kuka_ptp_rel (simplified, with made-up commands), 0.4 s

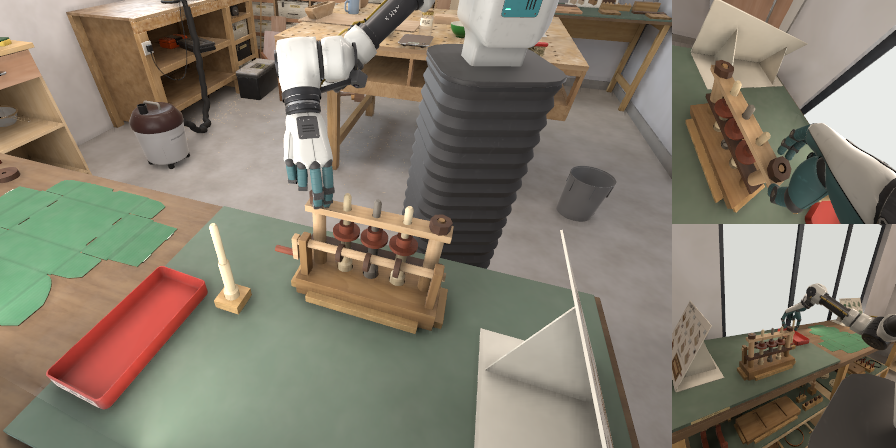R joints 20 48 94 54 -76 -8, 506 -464 233, 0 0 -100, 98 20 0, 43, tips 15 18 124, 24 75 125, 6 75 125, -10 41 64, -21 39 58. Torso joints 447. Base. Camera 1037 -431 607, -76 0 -65, -1 100 1

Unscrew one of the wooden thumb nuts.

PTP_REL {A1 3.37, A2 -15.63, A3 1.53, A4 -40.10, A5 -13.48, A6 37.99}
GRIP(42.7)
SET_ring({ring_x 0.0, ring_y -1.0, ring_z 1.4})
